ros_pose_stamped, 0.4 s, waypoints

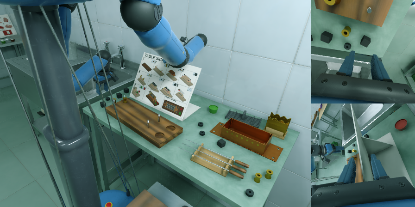R 591 88 249, -36 71 -61, 83 -5 -56, 40. L 269 312 110, 0 27 -96, -100 1 0, 42. Base. Camera -388 -679 704, 65 57 -51, 66 -75 0
right_pose: {position: {x: 0.5905, y: 0.0882, z: 0.2489}, orientation: {x: -0.722, y: -0.530, z: -0.072, w: 0.438}}
right_gripper: {position: 0.0398}
left_pose: {position: {x: 0.2687, y: 0.3122, z: 0.1099}, orientation: {x: -0.698, y: 0.703, z: 0.094, w: 0.097}}
left_gripper: {position: 0.0421}
base: {forward: 0.0000, left: 0.0000, turn_left: 0.000}

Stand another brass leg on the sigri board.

right_pose: {position: {x: 0.5981, y: 0.0745, z: 0.2616}, orientation: {x: -0.722, y: -0.530, z: -0.072, w: 0.438}}
left_pose: {position: {x: 0.2689, y: 0.3124, z: 0.1097}, orientation: {x: -0.698, y: 0.703, z: 0.094, w: 0.097}}
